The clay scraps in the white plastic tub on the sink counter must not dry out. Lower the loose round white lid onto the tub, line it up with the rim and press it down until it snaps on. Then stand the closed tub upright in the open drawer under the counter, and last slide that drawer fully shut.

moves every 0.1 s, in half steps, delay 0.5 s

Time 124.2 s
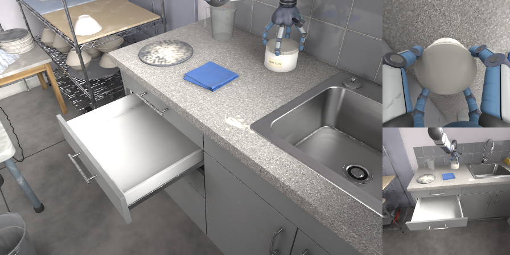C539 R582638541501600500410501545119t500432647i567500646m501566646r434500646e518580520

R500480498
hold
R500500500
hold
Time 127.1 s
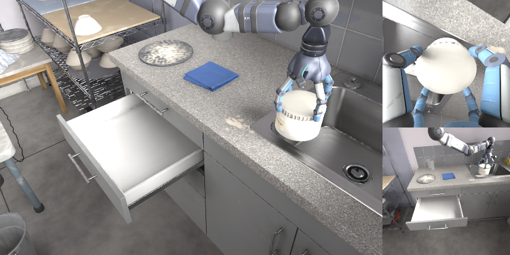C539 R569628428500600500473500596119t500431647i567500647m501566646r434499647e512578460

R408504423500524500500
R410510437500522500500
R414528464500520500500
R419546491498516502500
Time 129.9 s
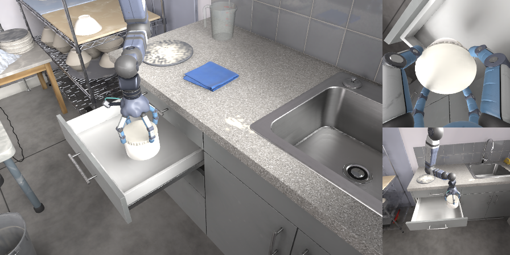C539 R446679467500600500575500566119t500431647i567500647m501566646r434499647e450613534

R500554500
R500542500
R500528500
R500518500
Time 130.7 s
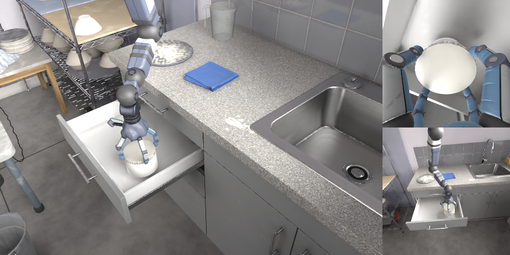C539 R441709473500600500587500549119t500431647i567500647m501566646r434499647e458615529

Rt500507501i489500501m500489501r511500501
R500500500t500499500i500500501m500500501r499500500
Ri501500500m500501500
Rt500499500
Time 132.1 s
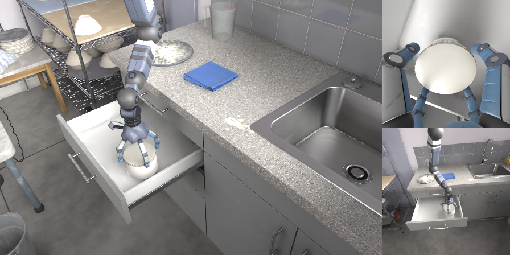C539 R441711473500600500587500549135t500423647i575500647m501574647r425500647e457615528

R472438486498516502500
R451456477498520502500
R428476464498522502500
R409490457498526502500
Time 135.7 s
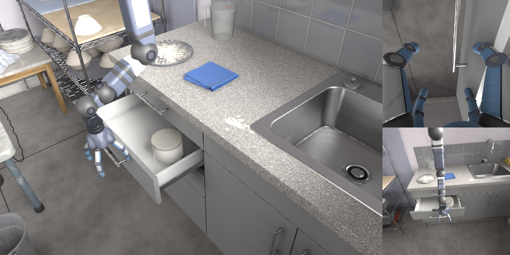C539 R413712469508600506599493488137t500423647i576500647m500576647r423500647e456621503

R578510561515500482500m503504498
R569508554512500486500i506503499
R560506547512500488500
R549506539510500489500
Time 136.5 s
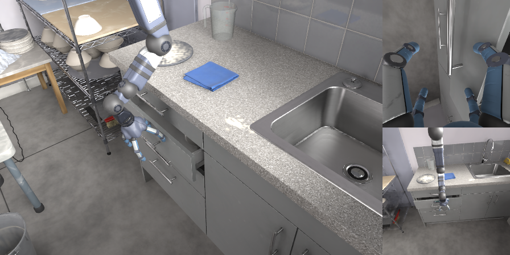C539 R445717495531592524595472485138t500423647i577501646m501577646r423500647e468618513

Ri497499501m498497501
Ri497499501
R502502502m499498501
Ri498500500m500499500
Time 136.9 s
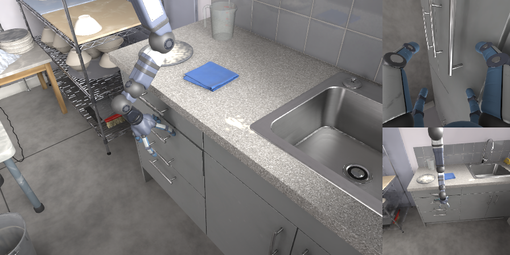C539 R454718502536588529593467484141t500423647i581502646m502580645r423500647e470617515

R498500498
R480498485495500505500
R458494468490500511500i501500500
R440492453488500516500
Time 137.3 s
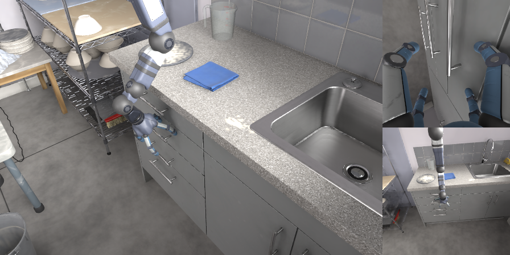C539 R455718503537588530593466484139t500423647i578500647m500578646r423500647e470617515

R429492444485500520500
R425492441483500520500
R431492444483500518500
R444494456488500516500
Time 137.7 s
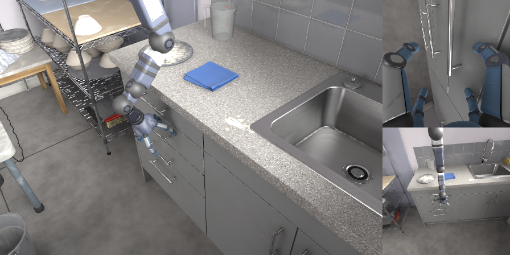C539 R454718502536589529593467484137t500423647i576500647m500576647r423500647e469617515

R460496470492500511500
R480498485495500505500
hold
hold
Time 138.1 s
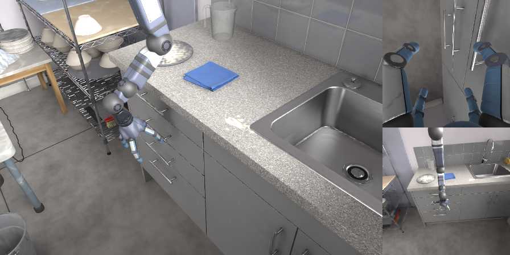C539 R439716490524595519597478487137t500423647i577500647m500577647r423500647e467618512

hold
hold
hold
hold
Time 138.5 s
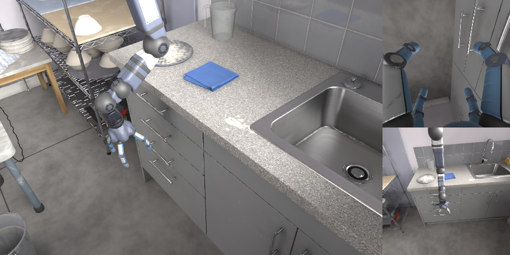C539 R430715483516598513598486488137t500423647i577500647m500577647r423500647e465619510

hold
hold
hold
hold
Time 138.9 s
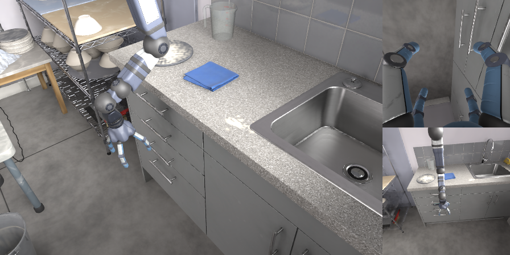C539 R430715483516598512598486488137t500423647i577500647m500577647r423500647e465619510

hold
hold
hold
hold
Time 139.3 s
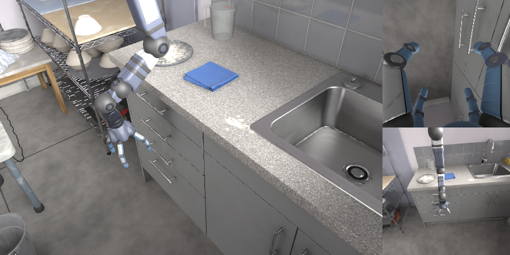C539 R430715483516598512598486488137t500423647i577500647m500577647r423500647e465619510

done
